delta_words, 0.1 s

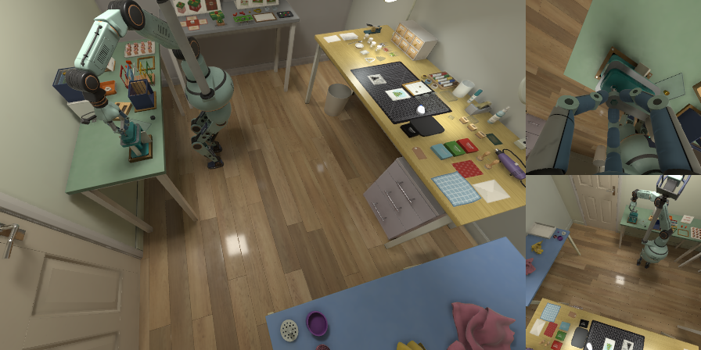R -655 742 688, -1 100 -1, -31 1 95, 19, tips 0 -17 146, 16 10 146, -15 9 146. Base. Camera 1760, 1 86 51, 100 -1 0

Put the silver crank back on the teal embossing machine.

R down 7 tipaway 0 close 15t500511495i486490492m513493494 B500500500
